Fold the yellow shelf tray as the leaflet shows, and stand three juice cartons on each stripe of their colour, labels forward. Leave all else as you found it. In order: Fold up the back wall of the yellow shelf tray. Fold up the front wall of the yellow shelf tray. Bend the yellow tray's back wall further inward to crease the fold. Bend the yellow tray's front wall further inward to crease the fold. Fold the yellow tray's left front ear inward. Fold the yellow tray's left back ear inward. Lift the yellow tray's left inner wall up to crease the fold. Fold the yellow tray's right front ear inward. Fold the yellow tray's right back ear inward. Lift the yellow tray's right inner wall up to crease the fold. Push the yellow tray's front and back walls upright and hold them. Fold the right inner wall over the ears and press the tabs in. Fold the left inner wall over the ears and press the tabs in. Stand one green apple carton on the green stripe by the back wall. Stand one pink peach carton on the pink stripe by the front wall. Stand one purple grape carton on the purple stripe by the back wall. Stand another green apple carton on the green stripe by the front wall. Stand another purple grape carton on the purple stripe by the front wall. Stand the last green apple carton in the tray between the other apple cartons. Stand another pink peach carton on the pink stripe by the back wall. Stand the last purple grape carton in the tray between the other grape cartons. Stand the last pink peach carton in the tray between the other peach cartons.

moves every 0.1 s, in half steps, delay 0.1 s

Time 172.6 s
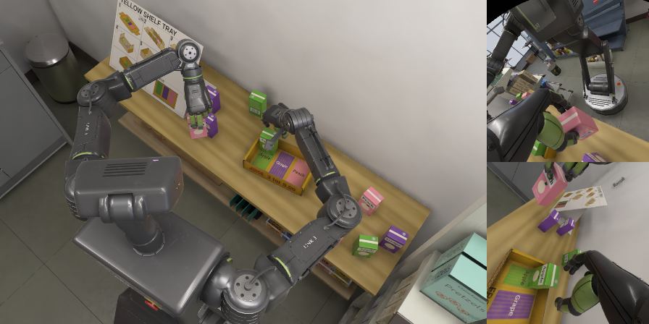C562 R524791437518597516433500575054t515512624i524581626m507581625r490541566l479539560e555742341 L459776438500600499480501598035t515480624i524430625m506430626r490457556l478459551e395737427

B502502459
B502503450
B502503442
B502504435
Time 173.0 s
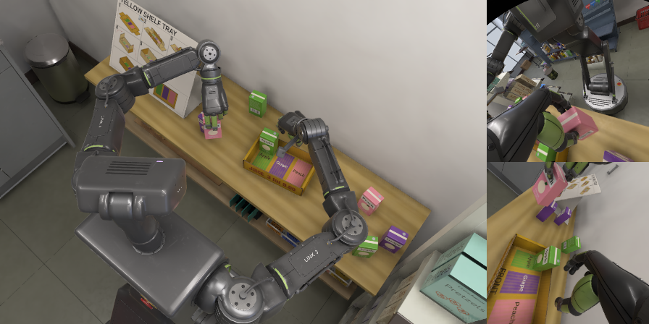C562 R538791428520597514443500582054t515512624i524581626m507581625r490541566l479539560e558742329 L474776437500600499492501600035t515480624i524430625m506430626r490457556l478459551e408737433

B503504429
B503504426
B503504424
B503504424
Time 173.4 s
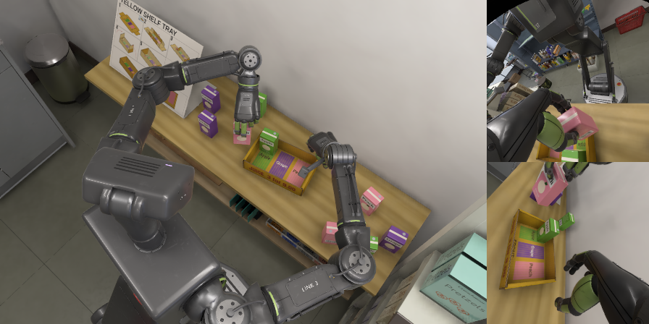C562 R560791408523597509461500592054t515512624i524581626m507581625r490541566l479539560e558742307 L499776430500600499513501599035t515480624i524430625m506430626r490457556l478459551e434737440

L498496496502500499500 B503504426
B503504430
B502503437
B502503443
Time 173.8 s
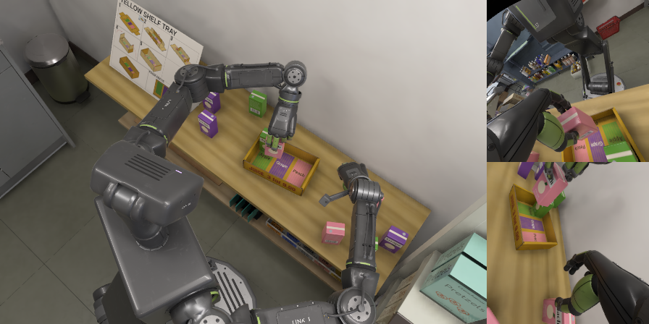C562 R578791382524597504483500599054t515512624i524581626m507581625r490541566l479539560e554742284 L524776417500600500535500594035t515480624i524430625m506430626r490457556l478459551e463737442

B502503453
B502502463
B501501474
B500501486
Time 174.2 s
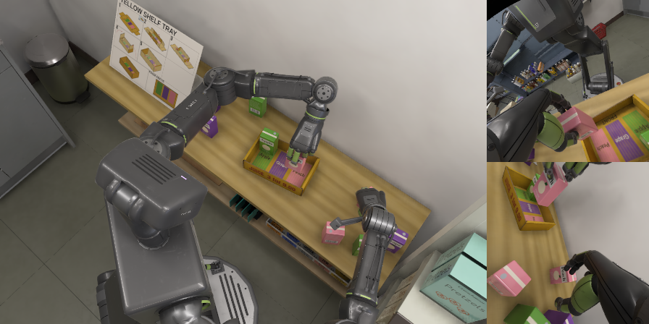C562 R587791362524597500498500600054t515512624i524581626m507581625r490541566l479539560e548742269 L538776405500600500549500587035t515480624i524430625m506430626r490457556l478459551e482737439

hold
hold
hold
hold
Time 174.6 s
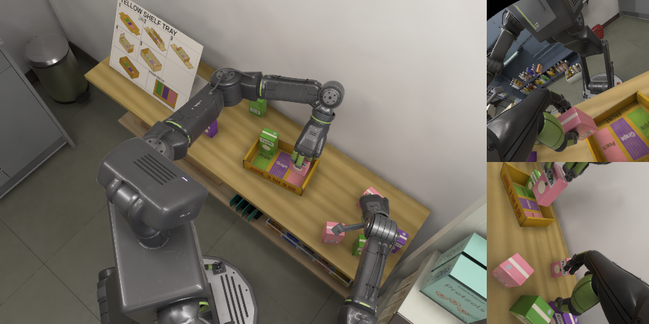C562 R588791359524597500500500600054t515512624i524581626m507581625r490541566l479539560e547742267 L540776403500600500551500586035t515480624i524430625m506430626r490457556l478459551e484737439

hold
hold
hold
hold
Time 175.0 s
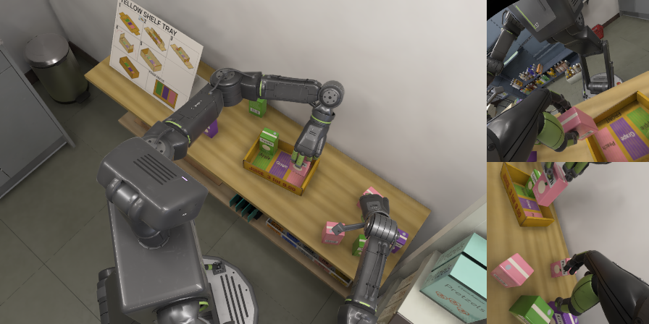C562 R588791359524597500500500600054t515512624i524581626m507581625r490541566l479539560e547742267 L540776403500600500551500586035t515480624i524430625m506430626r490457556l478459551e484737439

L489514501497502499500
L483532502496502497500
L487546500
L495550498499500498500
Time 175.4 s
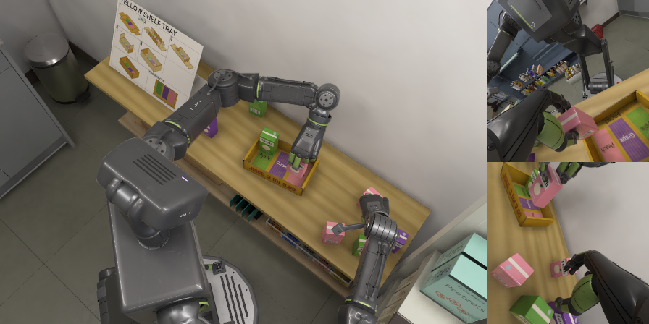C562 R588791359524597500500500600054t515512624i524581626m507581625r490541566l479539560e547742267 L538782404501600498551501586035t515480624i524430625m506430626r490457556l478459551e482739439

L498548496
L498544496
L498548492
L497552488
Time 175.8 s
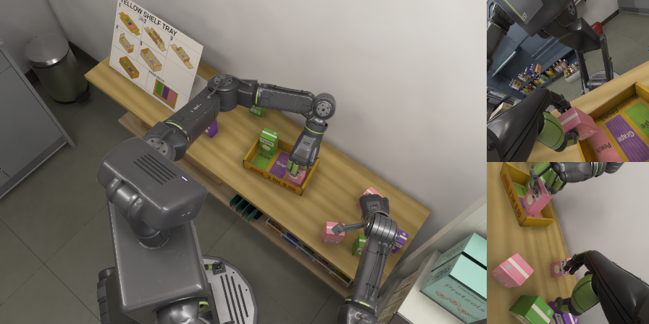C562 R588791359524597500500500600054t515512624i524581626m507581625r490541566l479539560e547742267 L538793403501600498551501586035t515480624i524430625m506430626r490457556l478459551e481744439

L497550488
L497542490e505516491
L499530494e505508493
L498516496e506504495
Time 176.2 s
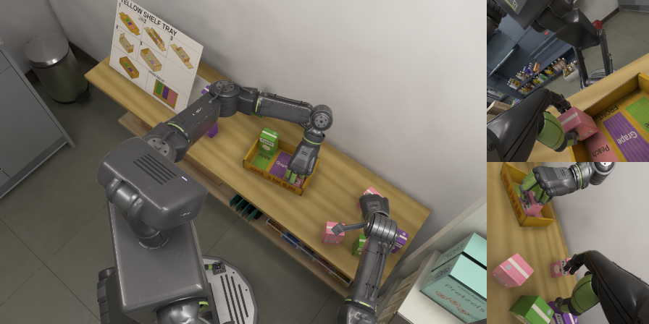C562 R588791359524597500500500600054t515512624i524581626m507581625r490541566l479539560e547742267 L538804402501600498551502586035t515480624i524430625m506430626r490457556l478459551e481749437

L498506496
hold
hold
R513500494500510500500 L497502499t501494499i500503499m500503499
R530502488499522498500 Lt501500500i500500501m500500501
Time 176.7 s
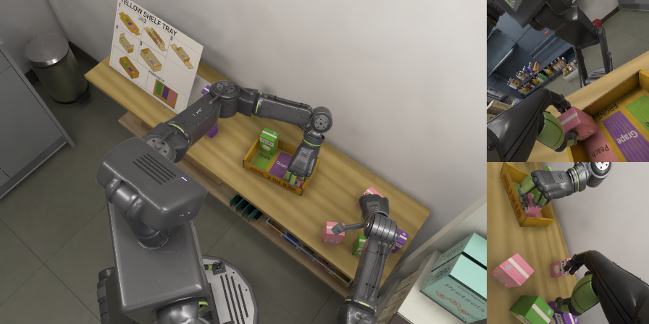C562 R588791359524597500500500600054t515512624i524581626m507581625r490541566l479539560e547742267 L538805401501600498551501586035t515480624i524430625m506430626r490457556l478459551e482749437

R552504479500540496500 Lt500502500i500498500m500498500
R574506473499556494500 L499500498t500504500i500496500m500495500
R582508471499562494500 L499490498
R579506470499560494500 L499476498t500499500i500499500m500500499
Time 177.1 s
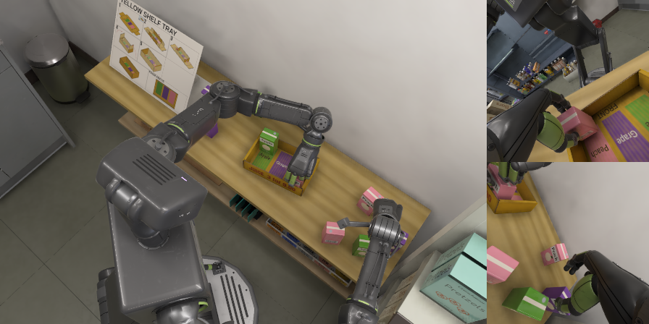C562 R599792355525596492529500596054t515512624i524581626m507581625r490541566l479539560e547741269 L538806401501600498551501586040t515483624i524428625m506428626r490457556l478459551e482749437

R559504476498546496500 L498460496500492500500t500510500i500488500m500488500r500502504l500500503
R537500484498530496500 L503452492502480499500t500512500i500484500m500485500l500501503
R514498493499514498500 L515454480502464499500r500502507l501502506
R503498496499504498500 L524460468502448499500i500494500r500500504l500501504
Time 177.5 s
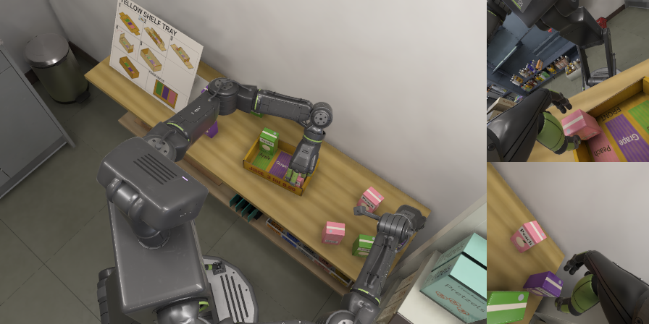C562 R613794350523596482560500580054t515512624i524581626m507581625r490541566l479539560e547741275 L539799401502600498545501589059t515491624i524417626m506417626r490458559l478459553e480747439

R498498496 L534470461500442500500r500500504l500500503
L541478456500440500500l500500502e501492502
L542484453500438500500r500500502
L540486454500440500500r500500502
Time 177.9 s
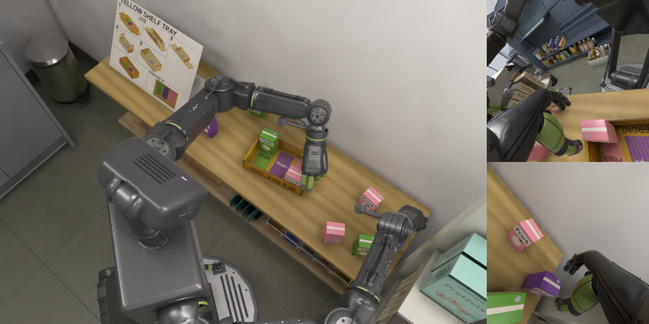C562 R613793350523596482562500579054t515512624i524581626m507581625r490541566l479539560e546741276 L546793393501600500505500600070t515496624i524411626m506411625r490459564l478460557e479745440

L539490457500444500500l500500501
L535492458499448498500r500501501
L524494468499462498500
L515496480499476498500l501500501
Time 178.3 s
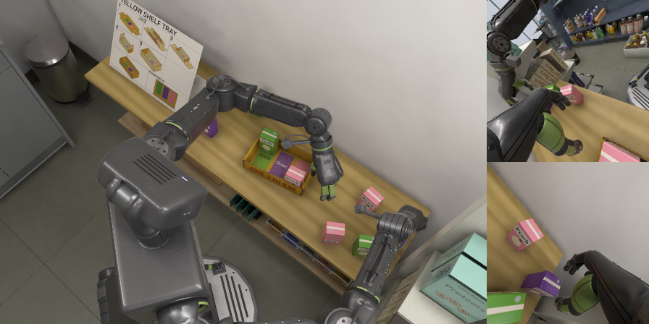C562 R614794350523595482562500579054t515512624i524581626m507581625r490541566l479539560e546741276 L554791385501600501467500594070t515496624i524411626m506411625r490459566l478461559e480745439

hold
L498498496500498500500
hold
hold
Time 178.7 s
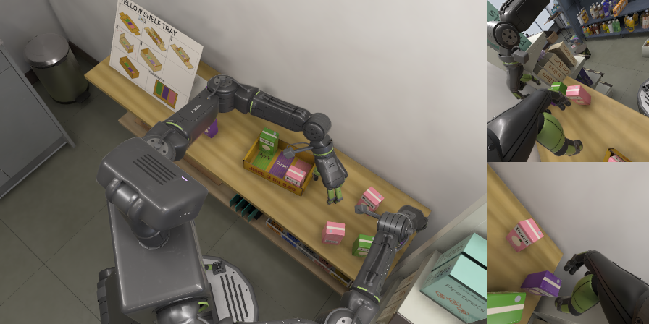C562 R614794350523595482562500579054t515512624i524581626m507581625r490541566l479539560e546741276 L557790382501600500453501588070t515496624i524411626m506411625r490460566l479461560e481745439

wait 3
L498498501
hold
L497498499
hold
hold
R496516497500490500500
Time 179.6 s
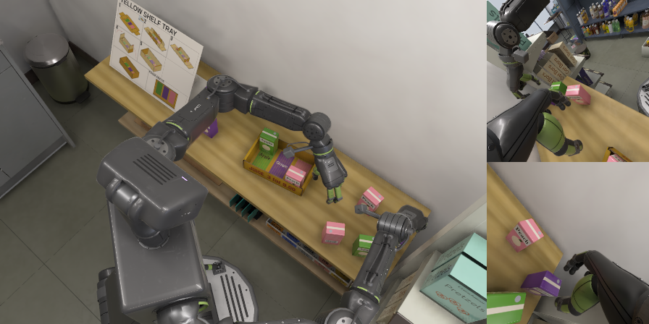C562 R614794350523595482562500579054t515512624i524581626m507581625r490541566l479539560e546741276 L557790382501600500453501588070t515496624i524411626m506411625r490460566l479461560e480745439

R495534498500482500500t500505500i500495500m500495500
R495546498500484500500
R495548498502488499500t500505500i500495500m500495500
R496540500t500504500i500494500m500495500e495516509
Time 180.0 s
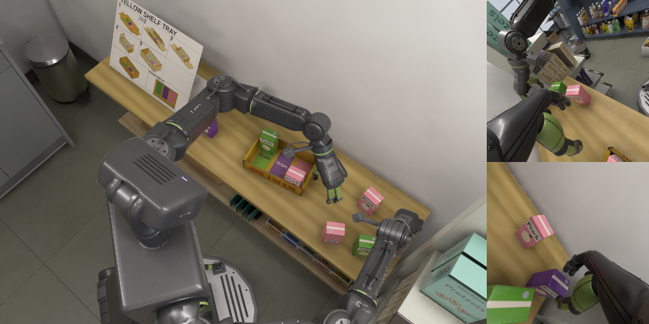C562 R613802350525595484553500585046t515516624i524577626m507577625r490541566l479539560e546744275 L557790382501600500453501588070t515496624i524411626m506411625r490460566l479461560e480745439

R497526499t500504500i500494500m500495500
R497510499t500504500i500494500m500495500
Rt500501500i500494500m500495500
Ri499498500m500499500
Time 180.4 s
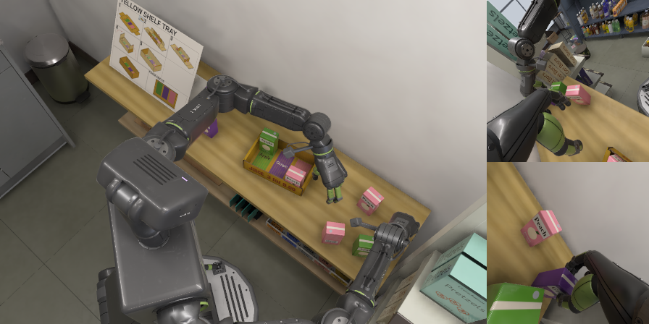C562 R613807350526595485552500586038t515519625i524571626m507572626r490541566l479539560e545747276 L557790382501600500453501588070t515496624i524411626m506411625r490460566l479461560e480745439

Rt501505499i499497499m500498499l500500499
Rt501511498i499496498m500497498r500500497l500500497
Rt501513497i499494498m499495498l501500497
Rt501512498r500500497
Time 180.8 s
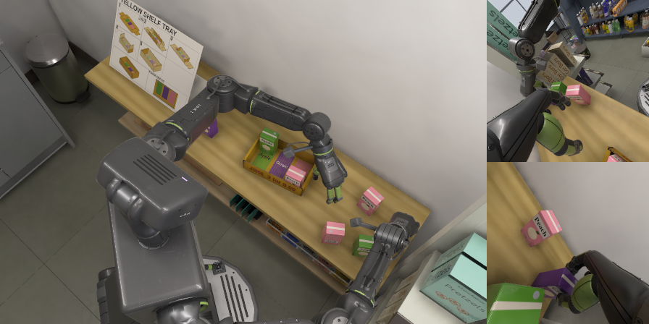C562 R613807350525596485552500586036t515520624i524570625m507571625r490541564l478539558e545747276 L557790382501600500453501588070t515496624i524411626m506411625r490460566l479461560e480745439

Ri500493499r500500497l501501498
Ri500493499m500495499l501500498
Rr500500497l500500498
Ri499494499r500500497l500500498
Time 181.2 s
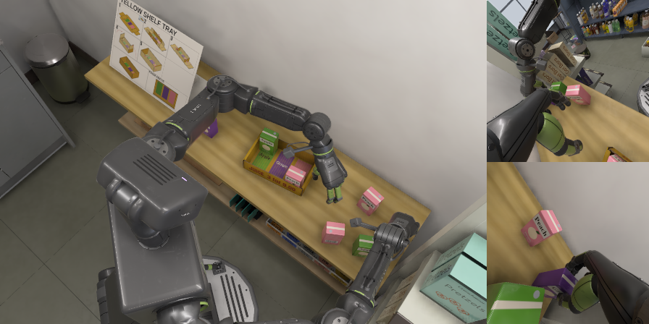C562 R613807350525596485552500586035t515520624i524570625m506570625r490541561l479540555e545747276 L557790382501600500453501588070t515496624i524411626m506411625r490460566l479461560e480745439

R497498499
Rr500501497l500501498
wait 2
R497484499r499501499l500501499
R497468499
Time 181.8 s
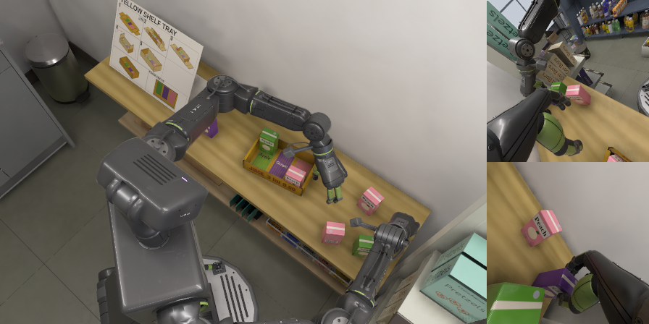C562 R613807350525596485552500586035t514520624i524570625m506570625r490541557l479541552e545747276 L557790382501600500453501588070t515496624i524411626m506411625r490460566l479461560e481745439

R499440498
R496416497
R498388496
R494378492501502502500
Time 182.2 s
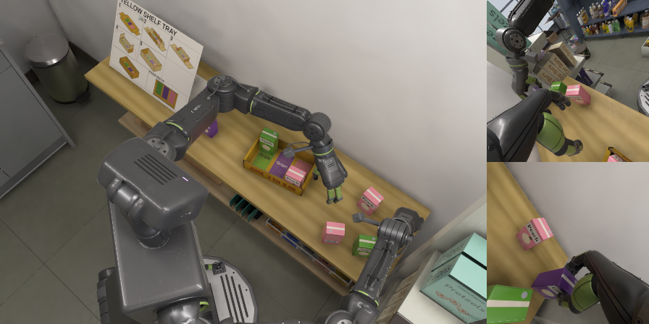C562 R613796351526595485552500586035t515520624i524570625m506570625r490542556l478541552e546742274 L557790382501600500453501588070t515496624i524411626m506411625r490460566l479461560e480745439

R470392470502508504500e508446458
R441418442503514505500e504456422 L500498496500498500500
R423446420504516507500 L509498482500490500500
R415464408505518506500 L525500465500478500500e528492484
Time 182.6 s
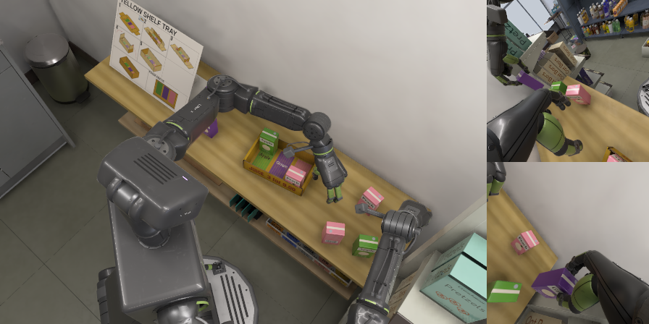C562 R606774345523596485556500583035t515520624i524570625m506570625r490542556l478541552e548731263 L557790382501600500452501588070t515496624i524411626m506411625r490460566l479461560e480745439

R414476402506518508500 L550502442502462499500e547496468
R415482399504518509500 L571502421502446499500e565498451
R418486395504520509500 L581504407500436500500
R421488394506520508500 L585502405499434498500
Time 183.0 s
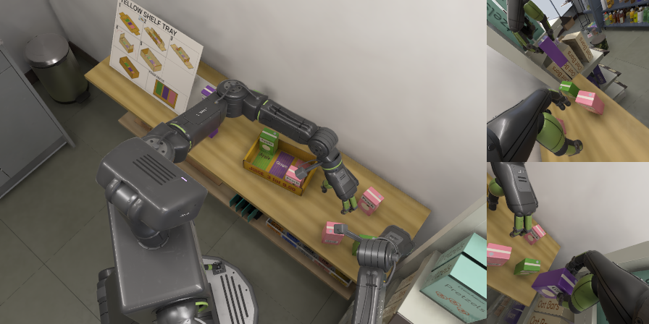C562 R588768324517598486567499575035t515520624i524570625m506570625r490542556l478541552e543729239 L567791371500600501430500572070t515496624i524411626m506411625r490460566l479461560e490744433

R427490391505518506500 L581502407499436498500
R431492387504518507500 L576502414499438498500
R442492381506518508500 L557500434501452497500
R459494380506518508500 L533498459501470497500
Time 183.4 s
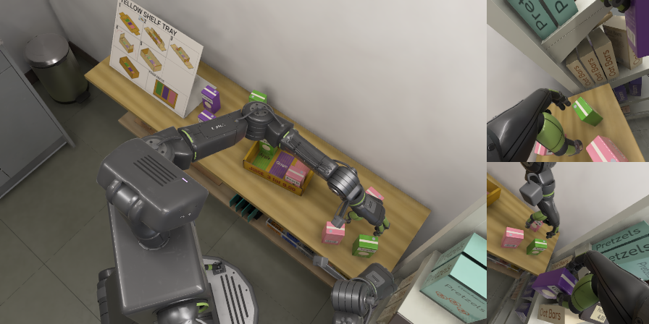C562 R572766300511599489577499564035t515520624i524570625m506570625r490542556l478541552e529729216 L585793350499600500405499531070t515496624i524411626m506411625r490460566l479461560e507745412

R490494385505518506500 L514498484499486498500
R522494398504516505500t500511498r500501499l500500499
R537496431504512505500
R536498465502508504500
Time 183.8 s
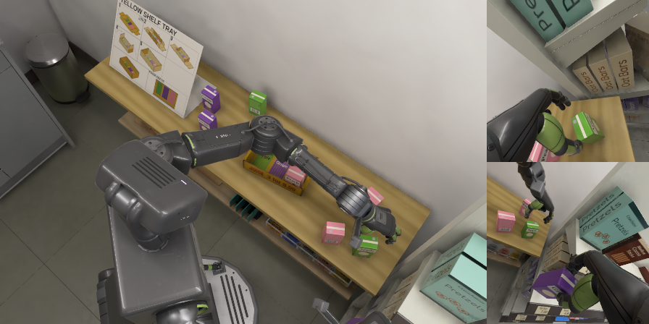C562 R569765275505600493584499554035t515520624i524570625m506570625r490542556l478542551e510727200 L590793345500600500402500518070t515496624i524411626m506411625r490460566l479461560e511745404

R521496488
hold
hold
L496496500
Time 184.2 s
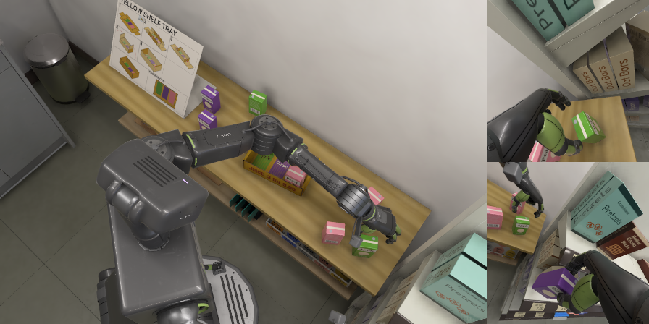C562 R574765270503600494586500551035t514520624i524570625m506570625r490543556l478541551e508727199 L591793345500600499402500518070t515496624i524411626m506411625r490460566l479461560e511745404

hold
hold
hold
hold
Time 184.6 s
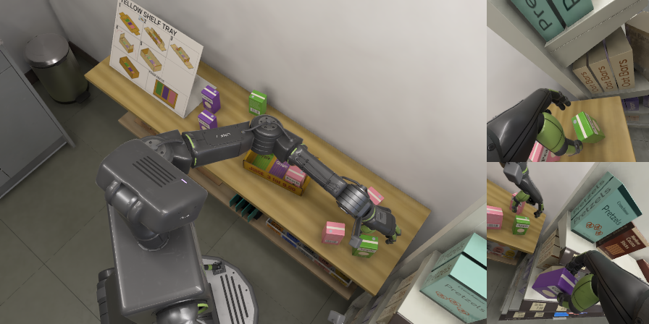C562 R574765270504600493586500551035t514520624i524570625m506570625r490543556l478541551e508727199 L590793345500600500402500518070t515496624i524411626m506411625r490460566l479461560e511745404

hold
R496496506 L495496504
hold
L497498504
hold
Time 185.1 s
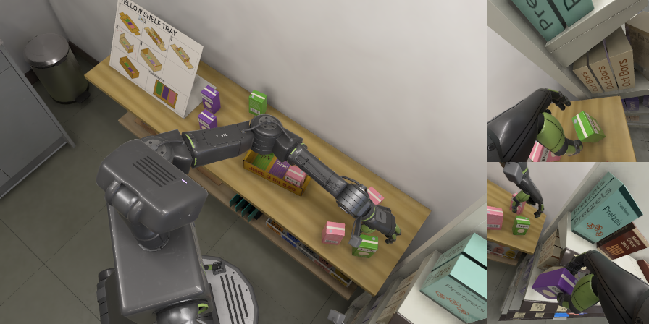C562 R574765271504600493586500551035t514520624i524570625m506570625r490543556l478541551e509727199 L590793345500600500402500518070t515496624i524411626m506411625r490460566l479461560e510745404

hold
L495518498
L492540497500502500500t500494500i500504500m500505500
L493550499
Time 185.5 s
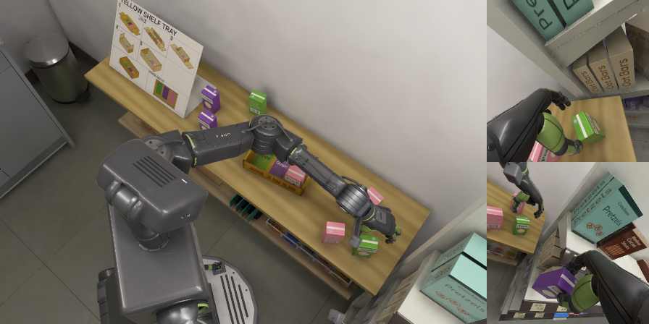C562 R574765271504600493586500551035t514520624i524570625m506570625r490543556l478541551e509727199 L590794345500600500402500518070t515496624i524411626m506411625r490460566l479461560e510746404

L496544500t500494500i500504500m500505500e498516492
L496536502t500495500i500504500m501505500
L496524502t500495500i500504500m501505500
L496512500t500496500i500504500m500505500
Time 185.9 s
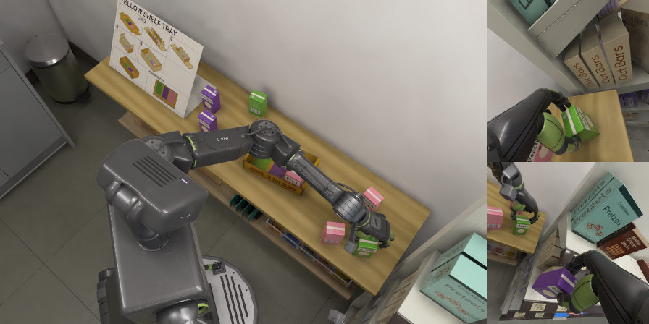C562 R574765271504600493586500551035t514520624i524570625m506570625r490543556l478541551e509727199 L590804345500600500402500519058t515489624i524416626m506417626r490460566l479461560e509750403

Lt500501500i500505500m500502500
Li500505500m500500499
Lt500498500i500500499m500501499
Lt501492500i500501500m500503500r500500499l500500499
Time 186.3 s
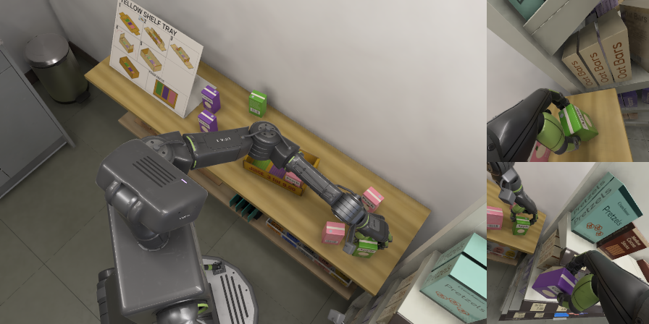C562 R574765271504600493586500551035t514520624i524570625m506570625r490543556l478541551e509727199 L589806344500600500402500519054t515489624i524420626m506420625r490460566l479461560e509751403

Lt501487499i499503499m500505499r500500497l500500497
Lt501487499i499505500m500506499
Li499506500m500507499r500500497l501500497
R496498500 L498494501r500500497l501500498
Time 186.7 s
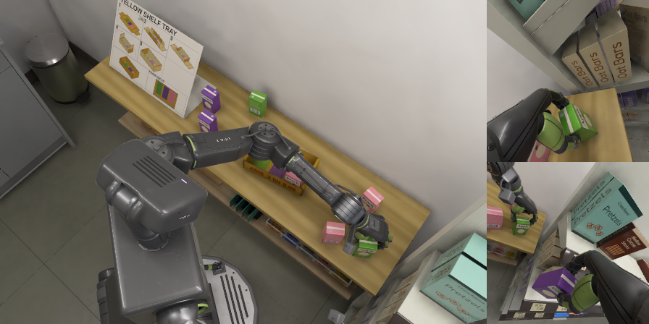C562 R574765271504600493586500551035t514520624i524570625m506570625r490543556l478541551e509727199 L589806345500600500402500519051t515486624i524420625m507420625r490460564l479460557e509751403

R490498494500502500500 L498486501t500489499r500500497l501500498
R484500486500506500500 L496470502500504500500t500488499r500500497l500500498
R473502473502508499500 L492444497500518500500
R465504461502510499500 L486420494500534500500i500505499r500499497l500500498
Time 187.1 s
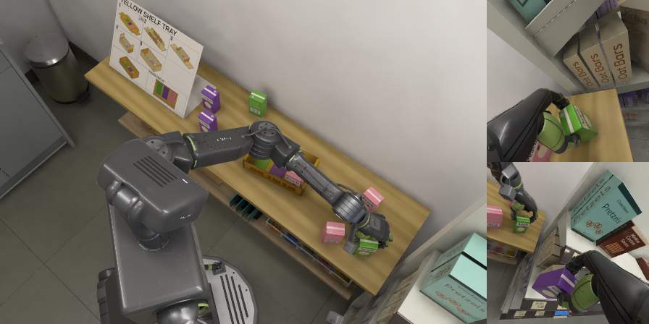C562 R573766269503600493587500549035t514520624i524570625m506570625r490543556l478541551e507727198 L589804345500600500402500520051t515486624i523420626m507421625r491460560l479460555e509750404

R470502466501510502500 L477400489500546500500
R479500479501506502500 L467386483500554500500
R490500494 L464386482500558500500r499499499l500499499e503446516
L464394482498554501500e507450505
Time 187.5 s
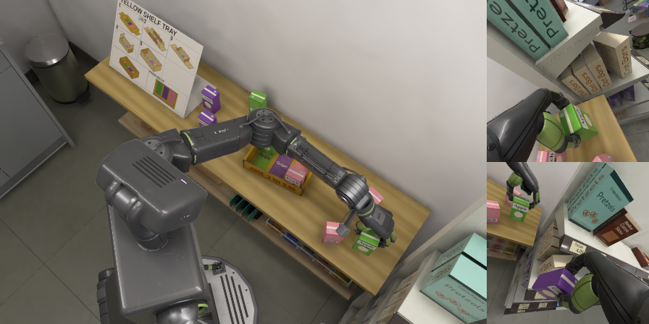C562 R567767262503600494590500543035t514520624i524570625m506570625r490543556l478541551e498725194 L585784342500600500414500550051t515486624i524420625m507421625r491459558l479460553e510741409

L472418485498540501500e504464500
L480448492498526501500r500499499l500499499
L489476496500514500500
L496490500500504500500
